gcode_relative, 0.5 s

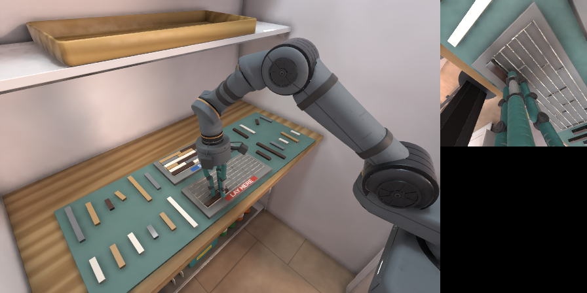R 589 108 47, -16 -1 -99, 99 -2 -16, 24. Camera 256 472 612, 54 -58 -61, -71 -70 4

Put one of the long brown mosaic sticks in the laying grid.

G91 G1 X0.8 Y-1.4 Z-2.1 A0.5 B-4.2 C0.0 S18.6
